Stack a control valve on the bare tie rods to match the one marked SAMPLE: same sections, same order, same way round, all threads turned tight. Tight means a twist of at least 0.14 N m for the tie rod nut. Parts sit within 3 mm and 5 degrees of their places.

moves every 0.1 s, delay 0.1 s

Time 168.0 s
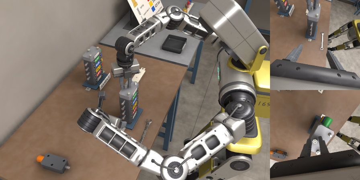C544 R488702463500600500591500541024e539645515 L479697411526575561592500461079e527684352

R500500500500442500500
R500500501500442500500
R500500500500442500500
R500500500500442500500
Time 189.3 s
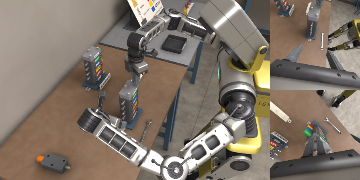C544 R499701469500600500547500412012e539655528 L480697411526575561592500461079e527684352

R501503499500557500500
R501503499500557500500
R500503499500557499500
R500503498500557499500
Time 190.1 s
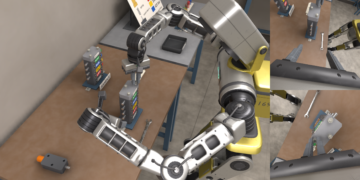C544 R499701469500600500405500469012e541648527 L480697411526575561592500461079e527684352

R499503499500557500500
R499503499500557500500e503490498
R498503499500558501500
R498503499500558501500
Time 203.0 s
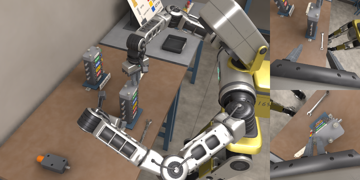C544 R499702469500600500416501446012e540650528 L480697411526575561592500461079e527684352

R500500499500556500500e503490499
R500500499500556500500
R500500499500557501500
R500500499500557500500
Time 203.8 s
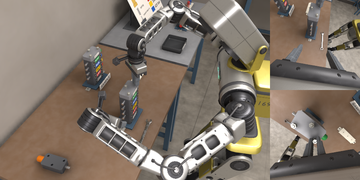C544 R499702469500600500461500592012e542643526 L479697411526575561592500461079e527684352

R500500499500556500500
R500500500500556500500
R500500500500557500500e504487494
R500500500500557500500
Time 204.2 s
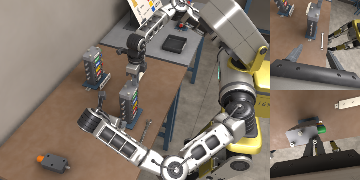C544 R499702469500600500545500589012e544639525 L479697411526575561592500461079e527684352

R500500500500557500500
R500500500500557500500
R500500500500557500500
R500500500500547500500
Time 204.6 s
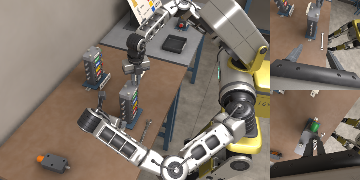C544 R499702469500600500598500522012e546633522 L479697411526575561592500461079e527684352

R500500500500525500500
hold
hold
R500500500500500500512
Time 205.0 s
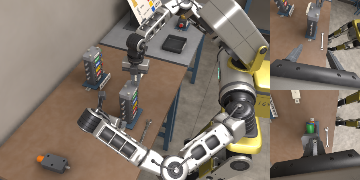C544 R499702469500600500598500478012e547631520 L479697411526575561592500461079e527684352

hold
hold
hold
R500500500500498500500
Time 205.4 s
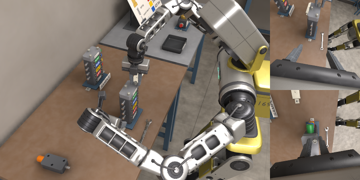C544 R499702469500600500598500478024e547631520 L479697411526575561592500461079e527684352

R500500500500480500500
R500500500500457500500
R500500500500445500500
R500500500500443500500e496509505
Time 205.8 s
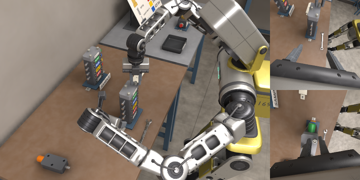C544 R499702468500600500599500511024e546633522 L479697411526575561592500461079e527684352

R500500500500442500500
R500500500500442500500
R500500500500442500500
R499500500500442501500
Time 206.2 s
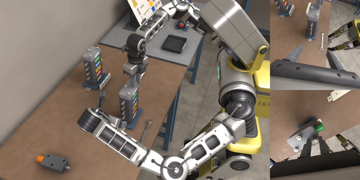C544 R499702468500600500554500584024e544638524 L480697411526575561592500461079e527684352

R500500500500443500500
R500500500500443500500
R500500500500442500500e498508503
R500501500500442500500
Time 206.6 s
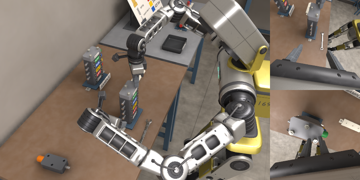C544 R499702468500600500470500595024e542643526 L479697411526575561592500461079e527684352

R500500500500442500500
R500500500500442500500
R500500500500442500500
R500501500500442500500e498506501
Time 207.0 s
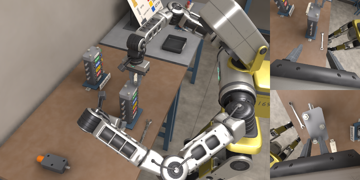C544 R499702469500600500407500536024e541647527 L479697411526575561592500461079e527684352

R500500500500443500500
R500500500500443500500
R500500500500442500500
R500500500500442500500
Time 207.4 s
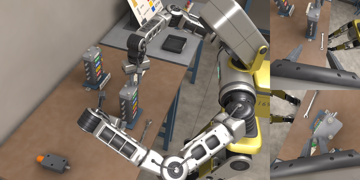C544 R499702469500600500413500451024e540650528 L479697411526575561592500461079e527684352

R500500500500442500500
R500500499500443500500
R500500500501450500500e499502499
R500500500501460500500
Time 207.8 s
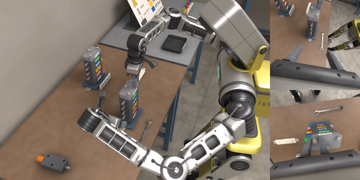C544 R499702469500600500483500401024e539654528 L479697411526575561592500461079e527684352

R500500500500473500500
R500501500500484500476
R500500500500492500500
hold
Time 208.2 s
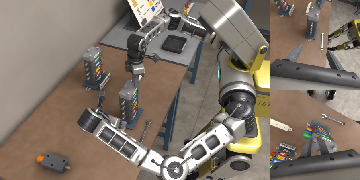C544 R499702469500600500528500404024e539654528 L479697411526575561592500461079e527684352

hold
R500500500500502500500
R500500500500519500500
R500500500500542500500
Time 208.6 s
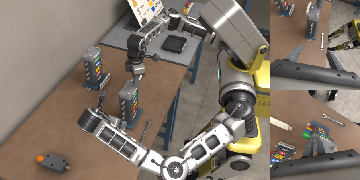C544 R499702469500600500529500404012e539655528 L479697411526575561592500461079e527684352

R500500499500554500500
R500500499500557500500e502492499
R500500499500557500500
R500500499500557500500
